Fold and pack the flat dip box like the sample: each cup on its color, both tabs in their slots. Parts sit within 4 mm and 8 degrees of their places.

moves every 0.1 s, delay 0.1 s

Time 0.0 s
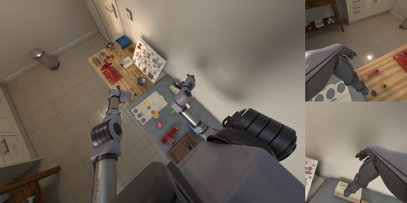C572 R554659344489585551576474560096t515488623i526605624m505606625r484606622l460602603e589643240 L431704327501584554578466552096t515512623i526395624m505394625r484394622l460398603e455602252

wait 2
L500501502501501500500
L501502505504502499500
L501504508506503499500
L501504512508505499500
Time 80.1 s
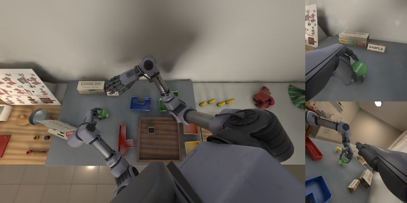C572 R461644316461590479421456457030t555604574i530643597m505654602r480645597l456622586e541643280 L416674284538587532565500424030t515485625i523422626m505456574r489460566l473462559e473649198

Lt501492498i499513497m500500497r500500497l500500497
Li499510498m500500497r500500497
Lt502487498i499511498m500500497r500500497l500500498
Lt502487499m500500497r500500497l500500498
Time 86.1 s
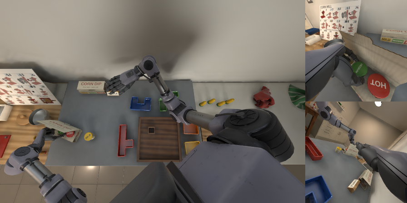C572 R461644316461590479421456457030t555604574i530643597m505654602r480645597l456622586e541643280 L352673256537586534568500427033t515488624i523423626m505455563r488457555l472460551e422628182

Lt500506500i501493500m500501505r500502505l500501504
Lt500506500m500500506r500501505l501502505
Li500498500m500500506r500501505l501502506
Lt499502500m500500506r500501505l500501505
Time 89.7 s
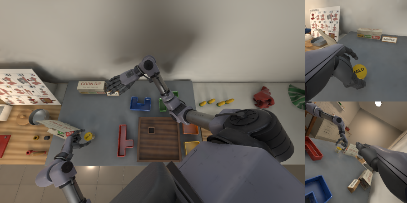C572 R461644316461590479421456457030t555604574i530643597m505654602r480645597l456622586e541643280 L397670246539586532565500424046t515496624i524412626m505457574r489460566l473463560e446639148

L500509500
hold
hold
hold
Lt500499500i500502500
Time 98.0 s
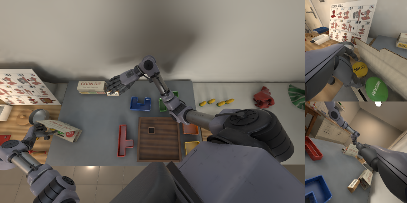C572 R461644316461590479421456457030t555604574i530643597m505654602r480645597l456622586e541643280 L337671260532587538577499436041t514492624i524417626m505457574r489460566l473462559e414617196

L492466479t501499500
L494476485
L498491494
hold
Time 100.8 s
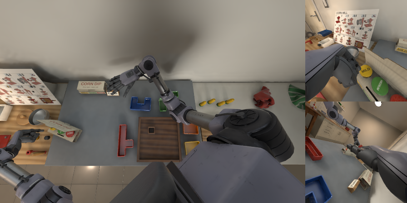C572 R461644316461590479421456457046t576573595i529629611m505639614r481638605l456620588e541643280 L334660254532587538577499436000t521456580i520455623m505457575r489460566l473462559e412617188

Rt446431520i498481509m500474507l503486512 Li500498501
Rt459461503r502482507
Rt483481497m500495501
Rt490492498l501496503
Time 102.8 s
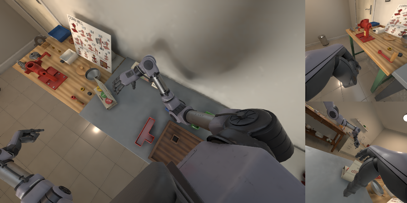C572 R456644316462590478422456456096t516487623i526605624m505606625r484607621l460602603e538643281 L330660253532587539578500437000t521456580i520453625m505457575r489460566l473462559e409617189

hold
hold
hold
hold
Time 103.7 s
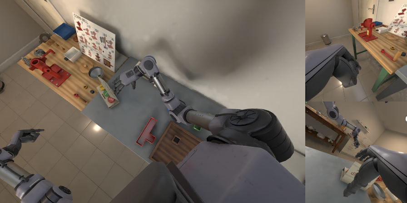C572 R454645317461590479421456457096t516487623i526605624m505606625r484607621l460602603e535644281 L328661256532587538577499436000t521456580i520453625m505457575r489460566l473462559e405618190

R466518538497503506500t500509501i499487501m500490500r501490500l501493503 L542496538492508502500
R466518538497503507500t500510500i499489500m500489500r501490500l501494503 L541496537492507502500
R464519536497503507500t500510500i499489500m500489500r501490500l501495503 L540496535492507502500
R468517534497504506500t500511500i499490500m500490500r501490500l502493503 L540497534492507502500
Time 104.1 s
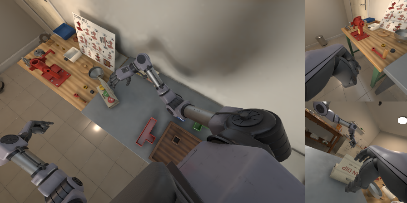C572 R442652330454585476424448462080t515498624i524590625m505596625r485596621l462595606e529638290 L342660268532591526571495429000t521456580i520453625m505457575r489460566l473462559e413625196

R480510522499503504500t500511500i499494500m500490500r501489500l502493502 L540496536492508502500
R492504509t500511500i500495500m500490500r501489500l502492501 L541496536492508502500
R499501501t500509500i500494500m500498500l502491500 L541497535492508501500
Rt500499500i500499500m500499500r500499500l500499500 L541496534492508501500
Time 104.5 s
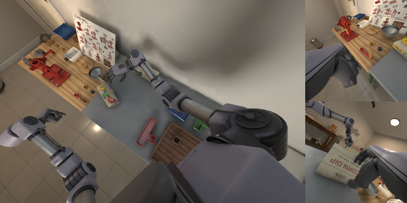C572 R433656339448582475426442466055t515511624i524580625m505582625r486582621l464586609e523630297 L359659282531594513563489423000t521456580i520453625m505457575r489460566l473462559e422629210

Rt500500501i500500501m500498500r500499500l500499500 L540495535492508502500
Rt500507500i500497500l501497500 L541496536492508502500
Rt501522496i499489498m500495499 L541497536492507502500
Rt500500499i500501500m500499500l500499500 L541497535492507502500
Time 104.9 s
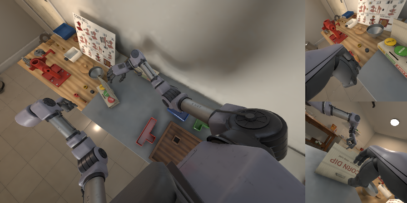C572 R433656339448582476426443466049t515515625i523577626m505580625r486579621l465581609e523630297 L375657295529596499555482419000t521456580i520453625m505457575r489460566l473462559e433627225

Rl500499500 L540496535492507502500
L538497533493507502500
Rt500496501i500502500 L524498521496505502500
L509499507498502501500
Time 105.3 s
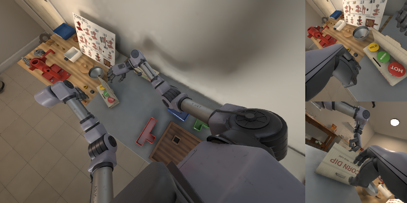C572 R433656339448582476426443466047t515517624i523578626m505578625r486579621l465579609e523630297 L392656309526596486548474416000t521456580i520453625m505457575r489460566l473462559e444621239

hold
hold
hold
hold
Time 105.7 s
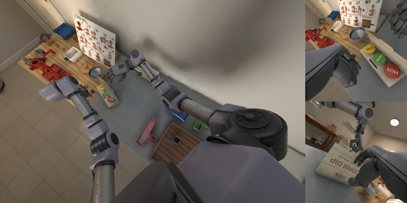C572 R433656339448582476426443466048t515516625i523578626m505578625r486579621l465579609e523630297 L394655311524596483546473416000t521456580i520453625m505457575r489460566l473462559e446620241

hold
R501500501
hold
hold
hold
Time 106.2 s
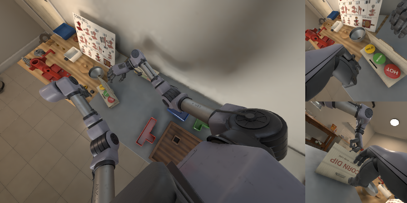C572 R433656339448582476426443466048t515516625i523578626m505578625r486579621l465579609e523630298 L394655311525596484546473416000t521456580i520453625m505457575r489460566l473462559e446620241

R485506489500500501500 L504506504
R472512480499500502500 L507512507
R469513477499500501500 L506510505
R476511482500500499500 L502504502
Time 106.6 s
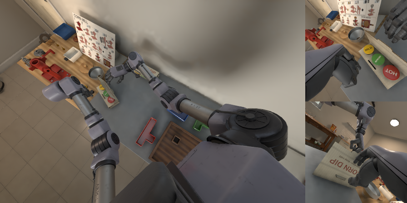C572 R428658335447581475427441466048t515516625i523578626m505578625r486579621l465579609e519630295 L395658312525595483546473415000t521456580i520453625m505457575r489460566l473462559e446620241

R481509486502500498500
R484511488502500497500
R486513489502500496500
R488515491502500495500
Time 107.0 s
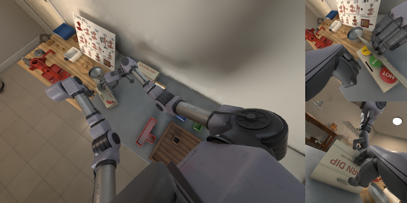C572 R419663329449582476425443465048t515516625i523578625m505579625r486579621l465579609e513628291 L396659313525595483546473416000t521456580i520453625m505457575r489460566l473462559e447620241

R492515496502500495500
R495514499502500496500
R498508501
hold
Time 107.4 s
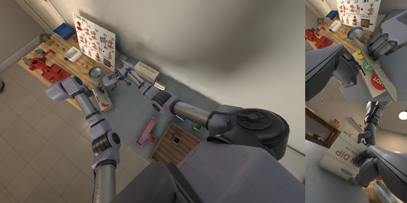C572 R416669327454586478422449464048t515516625i523578625m505578625r486579621l465579609e509625291 L396659313525596483546473416000t521456580i520453625m505457575r489460566l473462559e447620241

hold
hold
R506494503499501502500 L496504496508501498500
R512487507499501504500 L492509492515501495500
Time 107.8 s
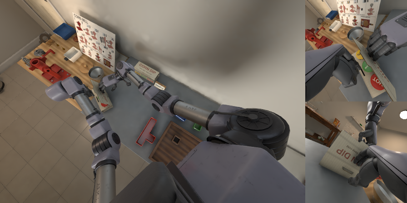C572 R416670327454586478422449464048t515516625i523578625m505578625r486579621l465579609e509625291 L396659313525596484546474415000t521456580i520453625m505457575r489460566l473462559e447620241

R516484508498501504500 L491513489518501494500
R515483508498501504500 L491512490519501494500
R515484509498501504500 L490511491519501494500
R514485508498501505500 L490513491519500494500
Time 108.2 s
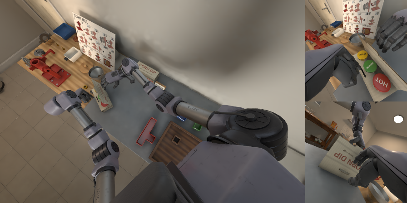C572 R422663331449583477424444466048t515516625i523578625m505578625r486579621l465579609e514629291 L392663310532594508543493410000t521456580i520453625m505457575r489460566l473462559e444629231

R510491505 L492514492520500496500
L494514493520501499500
L495514493519501502500
L496515494519500504500
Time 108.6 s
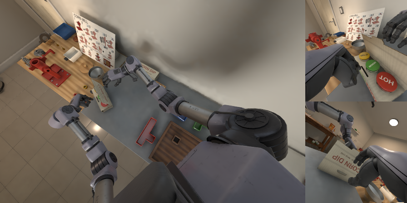C572 R425659332446581476426441468048t515516625i523578625m505579625r486579621l465579609e518631292 L389668308536587532542516411000t521456580i520453625m505457575r489460566l473462559e441636218

L498515495520500504500
L498516496520500504500
L499519496519500505500
L501520498518499506500
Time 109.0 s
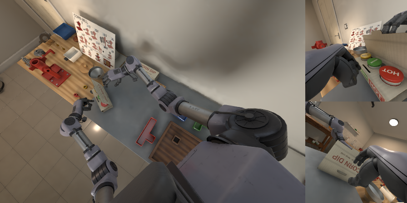C572 R425660332446581476426441468048t515516625i523578625m505579625r486579621l465579609e518631292 L388674307531577555540542418000t521456580i520453625m505457575r489460566l473462559e441641207

L505518501514499505500
L508513504510499504500
L512507507505500502500
L515504509
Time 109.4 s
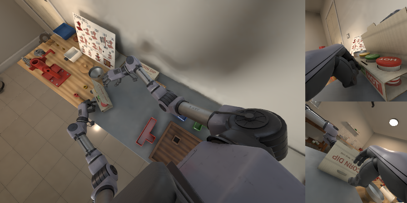C572 R425659332446581476426441468048t515516625i523578625m505579625r486579621l465579609e518631292 L390681308525568568538558428000t521456580i520453625m505457575r489460566l473462559e441643202

L518501510
L518500511
L515500509
L512500508
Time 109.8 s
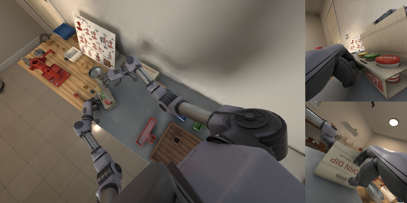C572 R425660332446581476426441468048t515516625i523578625m505579625r486579621l465579609e518631292 L397681312526568568537558428000t521456580i520453625m505457575r489460566l473462559e445644204

hold
hold
L500500500
hold
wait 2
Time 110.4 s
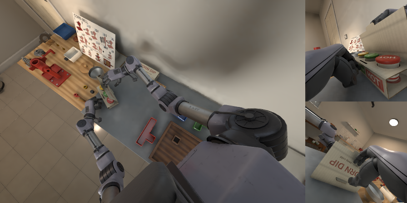C572 R425660332446581476426441468048t515516625i523578625m505579625r486579621l465579609e518631292 L399681314526568568537558428000t521456580i520453625m505457575r489460566l473462559e448645206

R495501497500501500500 L500498502500498500500
R491502494500503500500 L500496503500496500500
R488504492 L500496502500496500500
R488505491500501499500
R487507491501500497500
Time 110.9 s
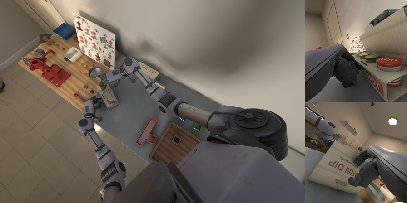C572 R422660330445581478425441470048t515516625i523578625m505579625r486579621l465579609e517631290 L399680314523568569540558429000t521456580i520453624m505457575r489460566l473462559e450645206

R487510491502500496500
R488514492502500496500
R490516493502500495500i500501500
R492516496502500495500
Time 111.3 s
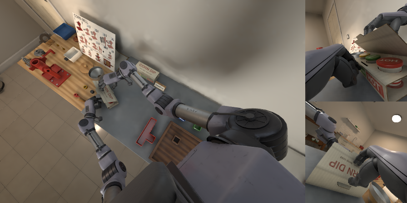C572 R417664327449583479423445469048t515516625i523579625m505579625r486579621l465579609e512630288 L399680314523568570541558430000t521456580i520453625m505457575r489460566l473462559e450645206

R494514499502500496500
R498509501i500499500
hold
Ri500498500
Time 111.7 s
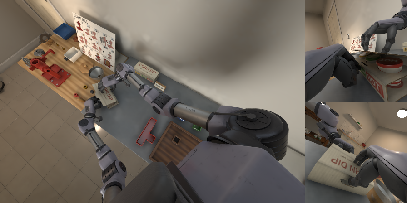C572 R415669327453586481420449468049t515515625i523580625m505579625r486579621l465579609e509627288 L399680314523568570541558430000t521456580i520453624m505457575r489460566l473462559e450645206

hold
Ri500497500 L499499500499500499500
L494494498494501497500
Ri500496500 L487488496487501494500
